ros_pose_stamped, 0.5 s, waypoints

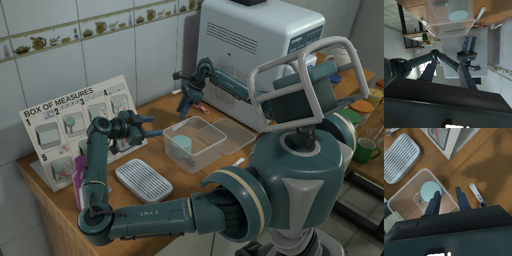R 589 -98 156, 17 37 -91, 89 -46 -2, 36. L 482 117 245, -5 -94 -33, 94 -15 30, 51. Base. Camera -286 708 956, 57 -57 -59, -67 -74 6
right_pose: {position: {x: 0.5894, y: -0.0977, z: 0.1556}, orientation: {x: -0.837, y: -0.505, z: -0.174, w: 0.117}}
right_gripper: {position: 0.0364}
left_pose: {position: {x: 0.4821, y: 0.1169, z: 0.2454}, orientation: {x: 0.673, y: 0.458, z: -0.350, w: 0.464}}
left_gripper: {position: 0.0509}
base: {forward: 0.0000, left: 0.0000, turn_left: 0.000}

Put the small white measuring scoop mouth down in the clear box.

right_pose: {position: {x: 0.6597, y: -0.1895, z: 0.0880}, orientation: {x: -0.765, y: -0.607, z: -0.166, w: 0.136}}
left_pose: {position: {x: 0.4896, y: 0.0458, z: 0.2281}, orientation: {x: 0.625, y: 0.376, z: -0.179, w: 0.661}}
